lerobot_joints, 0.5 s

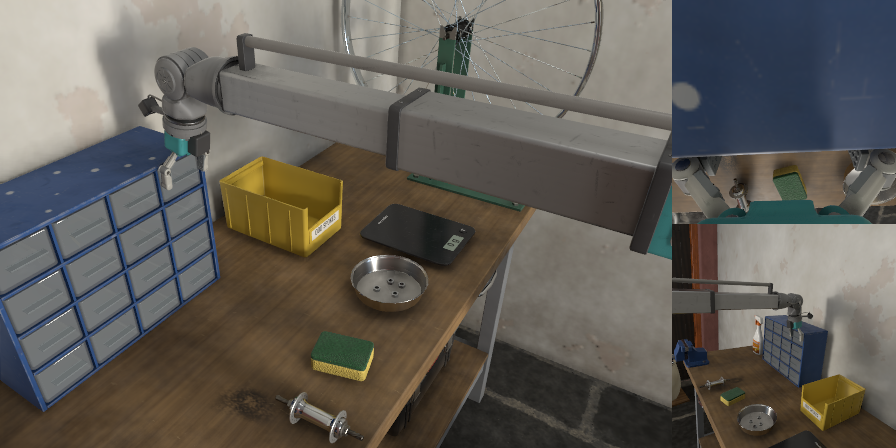R joints 91 253 253 0 -78 0, 33 -1026 258, 0 -20 -98, -100 1 0, 70. Torso joints 829. Camera 612 -335 717, -70 -46 -54, -54 84 -1
{"j1.pos": 90.9, "j2.pos": 253.3, "j3.pos": 253.3, "j4.pos": 0.0, "j5.pos": -78.2, "j6.pos": -0.3, "grip.pos": 100, "t1.pos": 828.8}

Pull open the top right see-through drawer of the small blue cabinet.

{"j1.pos": 90.9, "j2.pos": 254.9, "j3.pos": 254.9, "j4.pos": 0.1, "j5.pos": -78.2, "j6.pos": 0.0, "grip.pos": 42, "t1.pos": 828.1}
